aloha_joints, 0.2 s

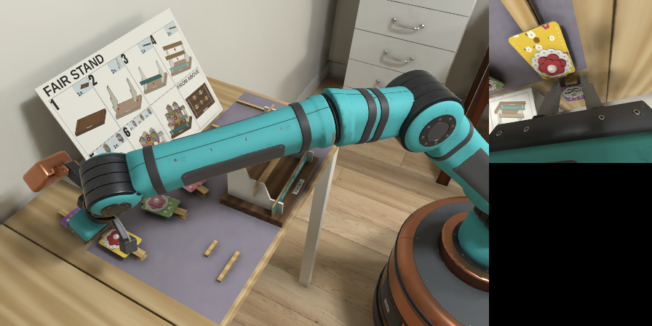R joints -58 40 58 -24 66 58, 674 841 31, 47 6 -88, -13 99 0, 35. Base. Camera 99 1033 720, 48 -54 -69, -74 -67 0
[-1.020, 0.702, 1.005, -0.416, 1.143, 1.012, 0.32, 0.000, 0.000, 0.000]

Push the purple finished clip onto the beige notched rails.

[-1.016, 0.709, 1.017, -0.419, 1.124, 1.017, 0.32, 0.000, 0.000, 0.000]
